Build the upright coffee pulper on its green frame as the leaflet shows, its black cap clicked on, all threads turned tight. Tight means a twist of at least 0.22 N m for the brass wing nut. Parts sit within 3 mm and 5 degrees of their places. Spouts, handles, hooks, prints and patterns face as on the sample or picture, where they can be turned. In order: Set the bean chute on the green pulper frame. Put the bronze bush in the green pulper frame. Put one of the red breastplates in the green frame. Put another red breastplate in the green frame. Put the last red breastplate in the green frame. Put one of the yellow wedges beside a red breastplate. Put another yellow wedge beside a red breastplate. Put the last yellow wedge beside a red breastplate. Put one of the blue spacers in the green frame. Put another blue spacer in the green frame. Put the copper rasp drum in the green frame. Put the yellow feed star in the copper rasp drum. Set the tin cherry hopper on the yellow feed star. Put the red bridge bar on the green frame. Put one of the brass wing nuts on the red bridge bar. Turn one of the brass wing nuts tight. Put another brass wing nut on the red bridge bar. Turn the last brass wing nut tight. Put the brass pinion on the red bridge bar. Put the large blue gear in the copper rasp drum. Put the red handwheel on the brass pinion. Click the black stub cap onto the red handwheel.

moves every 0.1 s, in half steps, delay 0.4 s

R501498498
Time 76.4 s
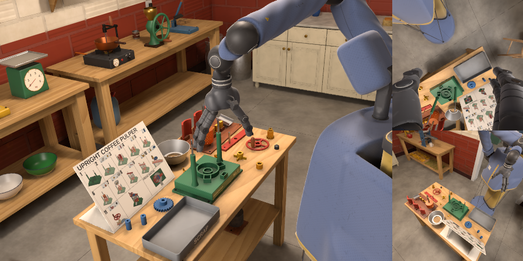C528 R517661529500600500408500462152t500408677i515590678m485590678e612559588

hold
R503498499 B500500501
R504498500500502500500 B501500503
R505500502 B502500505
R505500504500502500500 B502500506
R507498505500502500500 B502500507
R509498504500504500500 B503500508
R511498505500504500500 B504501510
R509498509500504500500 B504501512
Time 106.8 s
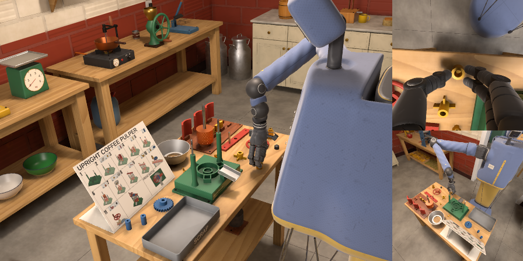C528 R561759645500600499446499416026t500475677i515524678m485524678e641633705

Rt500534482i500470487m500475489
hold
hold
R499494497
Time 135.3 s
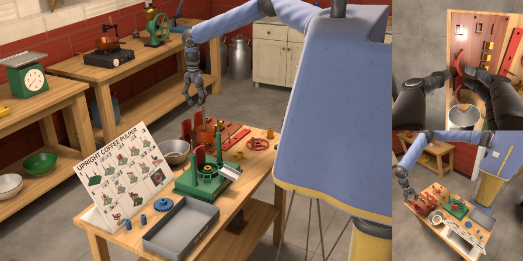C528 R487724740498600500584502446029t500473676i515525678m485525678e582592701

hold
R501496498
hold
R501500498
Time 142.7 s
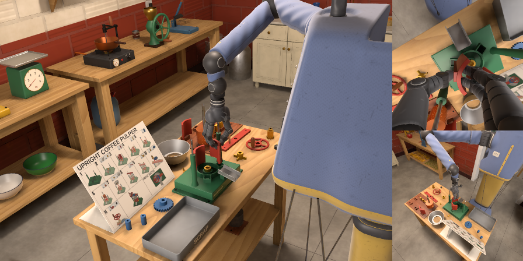C528 R514723629497600497410496456011t500483676i515516678m485516678e585593702

R502500496
R501500498
R501496498
hold
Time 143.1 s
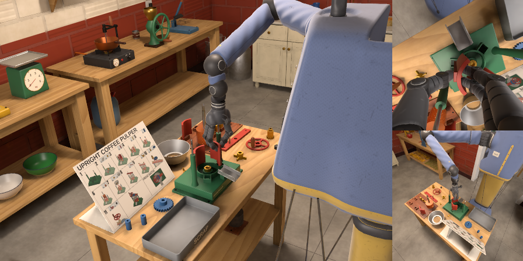C528 R514726629496600497411495455011t500483676i515516678m485516678e585595702

hold
hold
R495502496
R492510492
R494514493
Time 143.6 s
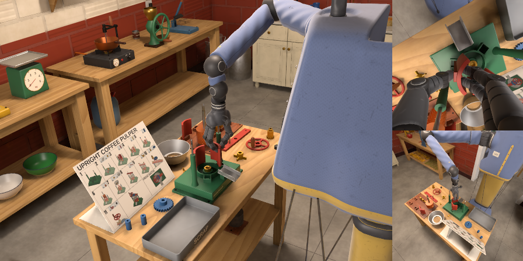C528 R514727629496600497411495455011t500483676i515516678m485516678e585596702

R497510497
R499506497
hold
hold
hold
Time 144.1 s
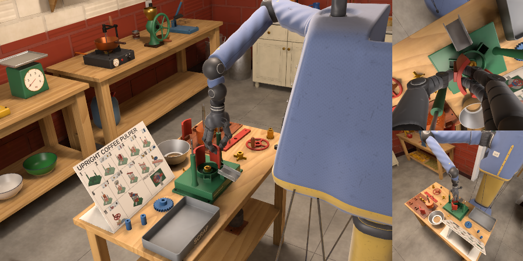C528 R513729629496600497411495455011t500483676i515516678m485516678e583598702

R499498497t500518493i500483493m500484494
Rt500500501i500499500m500499500
R501496498t500498500i500501500m500501500
Rt500498500i500503500m500503500
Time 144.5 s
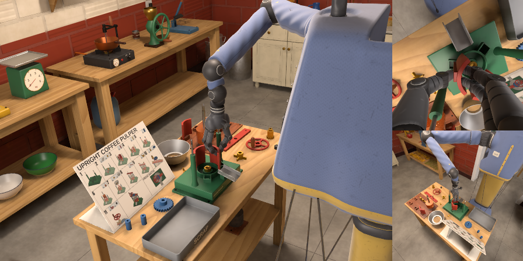C528 R513730629496600497411495455011t500483676i515516678m485516678e583599702

R499498497t500498499i500504500m500504500
Rt500495500i500507500m500507500
Rt500494500
Rt500494500
R502492496t500498500i500503500m500502500
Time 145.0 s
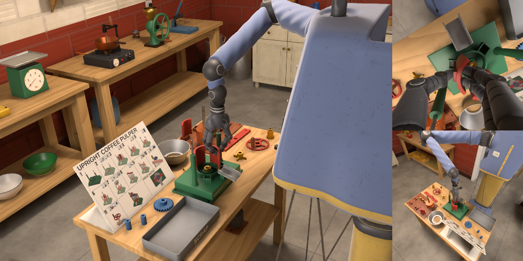C528 R513730629496600498411495455016t500479677i515517678m485518678e583599702

R500466496500498500500
R498434495501492498500e508460501
R492406492503480499500e500438496
R484392491505466498500e492430492
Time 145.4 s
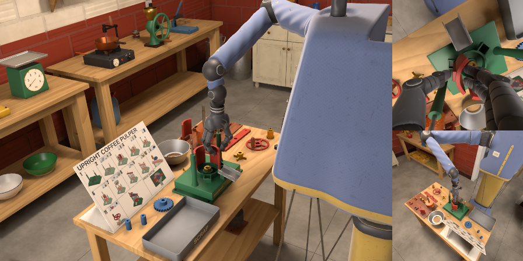C528 R513730629496600497411495455028t500473676i515524678m485524678e583599702

R476388500505458498500e497428492
R469392517506454496500e504430495
R460404541506450496500e512440497
R456426564504446495500e512448492
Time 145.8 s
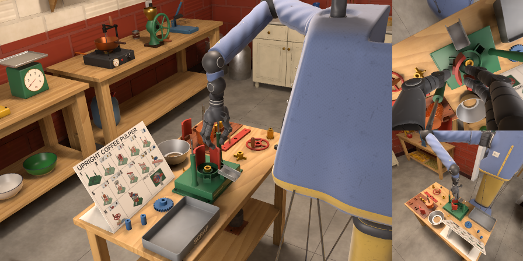C528 R512719628496600498414495449030t500473676i515525678m485525678e583591702

R452456584504446495500e507442488
R453480597506444496500e504456491
R453502602506442496500e498480495
R457518601507442494500
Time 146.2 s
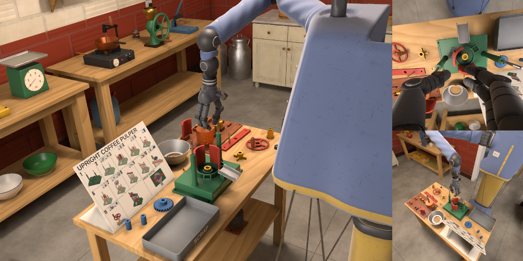C528 R507699631497600500432498427030t500473676i515525678m485525678e583576700

R463530599507442494500
R463536598506440496500
R463538599506440496500e482530501
R463538598507442494500e475524498
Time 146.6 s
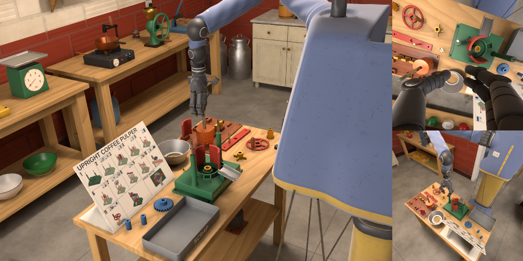C528 R496692652500600502471502404030t500473676i515525678m485525678e584567698

R463542598507442494500
R462542595505442493500
R463544593505446493500
R465548594505448493500
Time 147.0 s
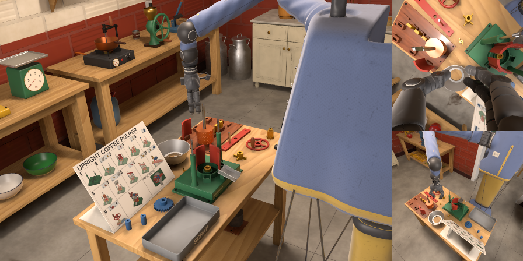C528 R488699674502600505514505401030t500473676i515525678m485525678e581570698

R467552590504450495500e460556496
R469556585504454495500e464570497
R476560570504462495500
R480558550503470497500e466556492
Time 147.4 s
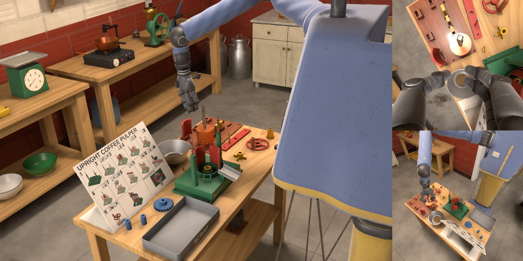C528 R481707692505600508549505413030t500473676i515525678m485525678e573574696

R488546527503478499500e479560497
R498538510503486499500e491550500
R502524501
R502512496
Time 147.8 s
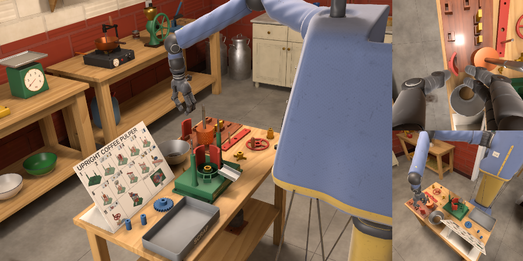C528 R475719712506599511575503434030t500473676i515525678m485525678e565584695

hold
hold
hold
hold
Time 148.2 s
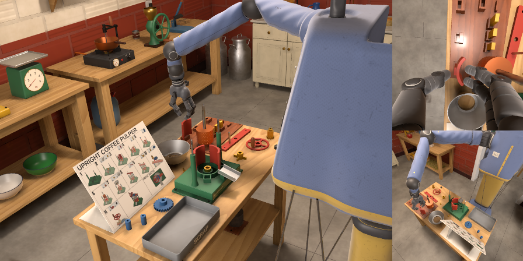C528 R472729718506599513584502446030t500473676i515525678m485525678e563591695

R500512496
R498526495499500502500
R498536495
R499534497t500504500i500495500m500495500
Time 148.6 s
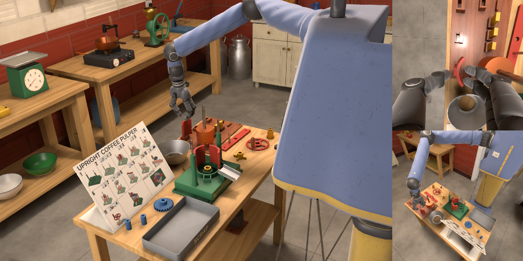C528 R473730718506599513584502446030t500473676i515525678m485525678e563592695

R501528498m500494500
R501520498t500505500i500494500
R500512496t500505500i500494500m500494500
R502508496t500504500i500494500m500494500
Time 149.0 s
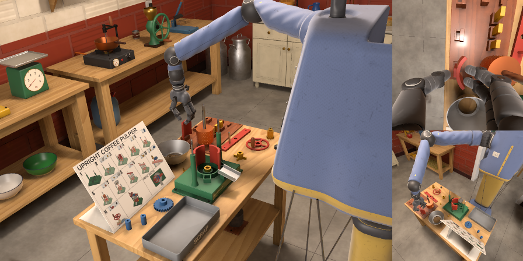C528 R472736717505599512584502446030t500473676i515525678m485525678e562595695

Rt500499500i500494500m500494500
Rt500501500i500499500m500498500
Rt500515494i500490495m500490495
Rt500530486i500481491m500480490
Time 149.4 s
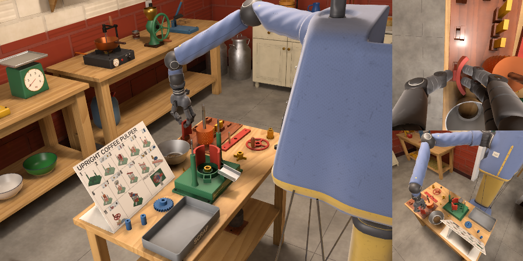C528 R472740717505599513584502446019t500478676i515520678m485519678e561598694

Rt500538479i500472486m500472485
Rt500536480m500472486
Ri500472486m500471486
hold
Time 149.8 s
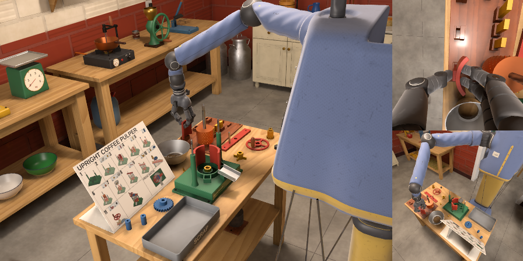C528 R472741717505599513584503446013t500480676i515515678m485515678e561599694

R501494498
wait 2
R500490496
R500484496
R499476497
R501470498
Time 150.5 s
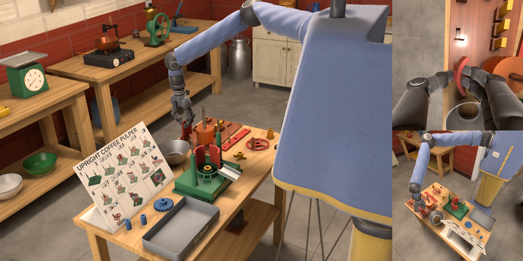C528 R472741717505599512584502446011t500482676i515515677m485515678e561599694

R502468496
R502466496
R501474498
hold
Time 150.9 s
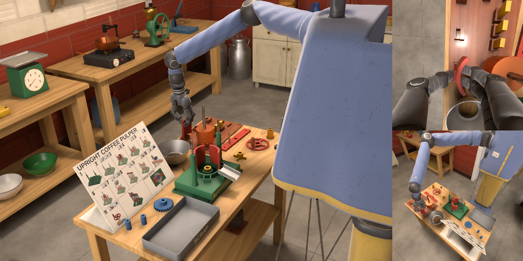C528 R472739717505599512584502446011t500482676i515515677m485515678e561598694

hold
hold
hold
hold
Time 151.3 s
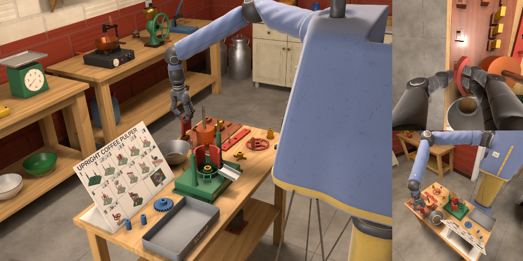C528 R472734717505599513584503446011t500482676i515515678m485515678e563595695

R501480494500498500500
R503464488500494500500
R508446473500486500500e510468502
R513436455498478499500
R518430434496468498500
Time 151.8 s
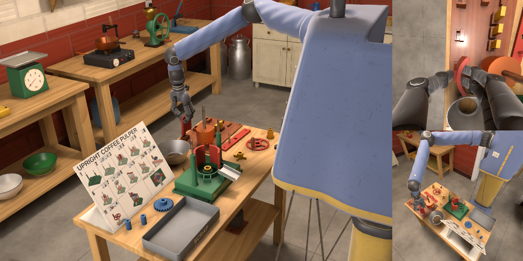C528 R472735717505599513584503446011t500482676i515515678m485515678e563595695

R524430416496462498500
R526436407497460497500
R526438402497456497500
R525444399496454498500e519462502
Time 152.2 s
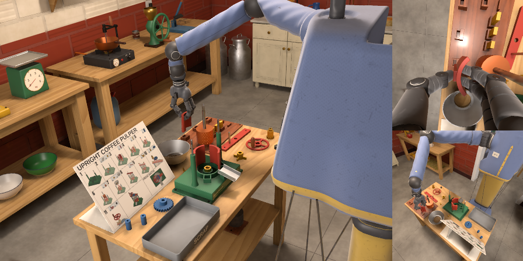C528 R473726713504599513589502454011t500482675i515515678m485515678e567589696

R527446400495454498500e519464502
R529448399496452498500e515470500
R529452399496450498500e512470497
R527452398496448498500
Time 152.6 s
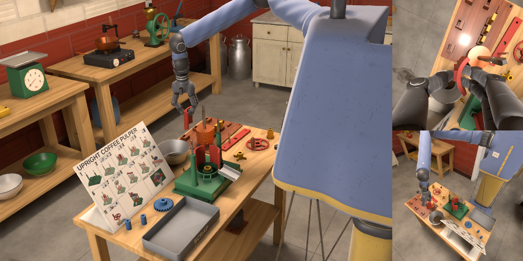C528 R478713694501599512598501481011t500482675i515515678m485515678e574579697

R526452396498448499500
R526450396498448499500
R528452397499448497500
R529454395501448498500e491470490
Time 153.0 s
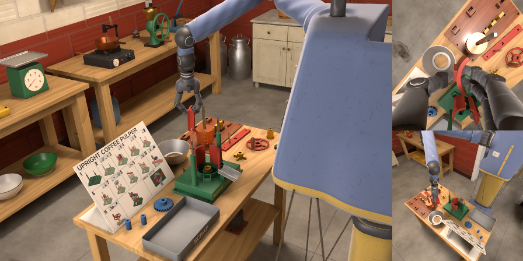C528 R483704674497599510599501516011t500482675i515515678m485515678e578571697

R527458394500448500500e490472489
R528466392500450500500e480474485
R531478391500450500500e472482483
R528496392500450500500e463494484
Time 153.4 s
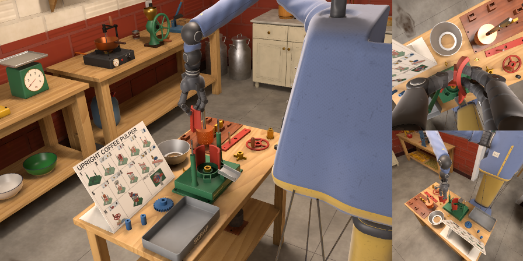C528 R488696656494599508588501547011t500482675i515515678m485515678e579565696

R526516396502452501500e451508483
R524546406502454501500e440528482
R521568424502456501500e442548488
R518588445502458501500e451566496
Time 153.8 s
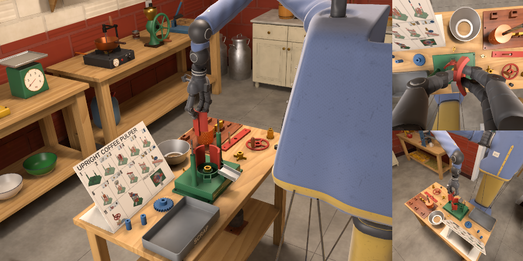C528 R495688631491599507561500579011t500482675i515515678m485515678e574558692

R512592464501464503500e463574499
R509584480501470503500e482572507
R505572489501476503500e489564506
R502552495501484503500e499548508
